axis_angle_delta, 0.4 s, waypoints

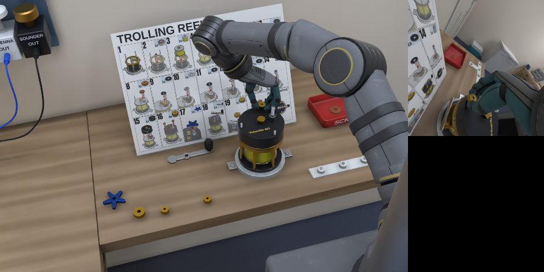R 534 75 962, 1 0 -100, -32 -95 0, 10, tips 10 28 104, 20 50 105, 4 51 105. Base. Camera -220 350 1658, 70 -13 -70, -23 -97 -6

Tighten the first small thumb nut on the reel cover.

position: 0.0 -0.1 0.0; rotation: 0.00 0.00 1.00 47.6; gripper: 1.6; thumb: 0.0 -0.3 0.0; index: 0.0 0.2 0.0; middle: 0.0 0.3 0.0
base: 0.0 0.0 0.0
